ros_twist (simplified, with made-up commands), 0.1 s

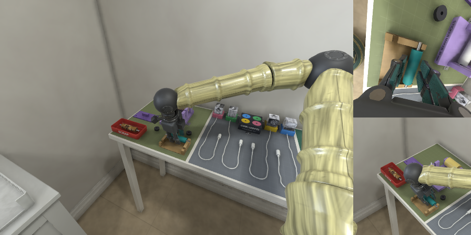R 609 -263 38, 22 -27 -94, 60 -73 34, 35. Base. Head -25 34. Camera 131 -39 496, 75 -35 -56, -42 -91 0

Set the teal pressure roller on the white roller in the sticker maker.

twist: {linear: {x: 0.003, y: -0.003, z: -0.012}, angular: {x: 0.00, y: 0.00, z: 0.00}}
gripper: {position: 0.035}
cmd_vel: {linear: {x: 0.000, y: 0.000}, angular: {z: 0.00}}
head: {pan: 0.00, tilt: 0.00}
